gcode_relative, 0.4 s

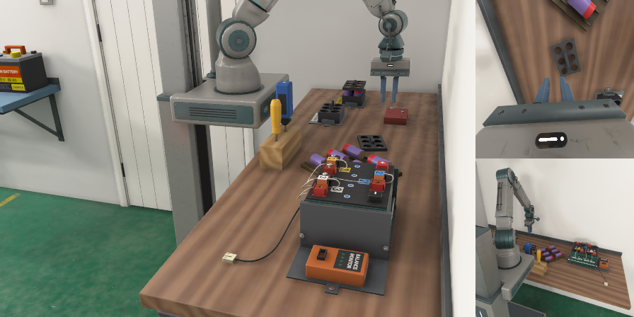R 522 81 153, 1 -1 -100, -100 0 -1, 20. Base. Camera 615 -1373 583, -35 85 -40, 93 36 -6

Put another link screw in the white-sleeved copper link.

G91 G1 X14.0 Y94.6 Z-5.5
